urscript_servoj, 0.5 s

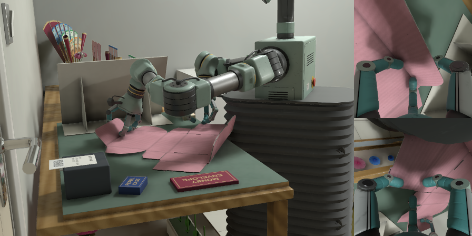R joints 79 -1 -80 117 -134 99 169, 299 171 31, -4 39 -92, -11 91 39, 44, tips 0 -29 131, 26 15 132, -26 15 133. L joints 69 65 -62 113 -148 102 19, 530 381 36, 43 6 -90, 89 11 44, 45, tips 0 32 134, 26 -15 132, -25 -15 132. Torso joints 188. Base. Camera -333 1695 439, 42 -88 -23, -90 -43 -4
servoj([1.3724, -0.0222, -1.4029, 2.0353, -2.3426, 1.7212, 2.9462]) # right
rq_move(177) # right
set_thumb([0.000, -0.029, 0.131]) # right
set_index([0.026, 0.015, 0.132]) # right
set_middle([-0.026, 0.015, 0.133]) # right
servoj([1.1956, 1.1361, -1.0876, 1.9727, -2.5836, 1.7877, 0.3402]) # left
rq_move(175) # left
set_thumb([0.000, 0.032, 0.134]) # left
set_index([0.026, -0.015, 0.132]) # left
set_middle([-0.025, -0.015, 0.132]) # left
set_torso([0.188])
set_base([0.000, 0.000, 0.0000])

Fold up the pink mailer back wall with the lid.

servoj([1.3357, -0.0010, -1.4069, 2.0453, -2.3610, 1.6893, 2.9442]) # right
rq_move(168) # right
set_thumb([0.000, -0.035, 0.134]) # right
set_index([0.026, 0.015, 0.133]) # right
servoj([1.0016, 1.2352, -1.0320, 2.1763, -2.7863, 1.5345, 0.6115]) # left
rq_move(178) # left
set_thumb([0.000, 0.026, 0.130]) # left
set_index([0.027, -0.016, 0.133]) # left
set_middle([-0.027, -0.016, 0.134]) # left
set_base([0.000, 0.000, -0.0005])
